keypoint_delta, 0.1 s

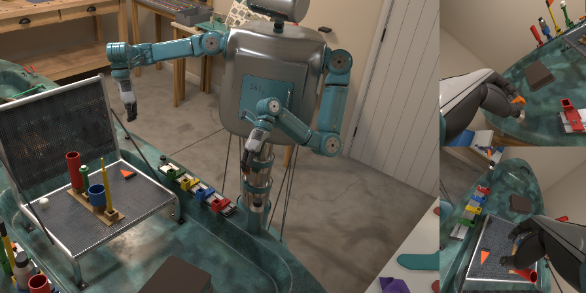R -286 758 1331, -12 95 28, 38 31 -87, 44, tips 15 17 125, 23 76 125, 7 76 126. L 152 850 1155, -10 98 -15, 29 17 94, 10, tips 15 -34 124, 24 -59 125, 7 -60 125. Base. Camera 1066, 4 55 83, 100 -6 0

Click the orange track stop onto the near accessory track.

R500500500502501496499498504t500500500i500500500m500500500 L500500500498498491504502509t501488496i499507498m499506497 B499497459
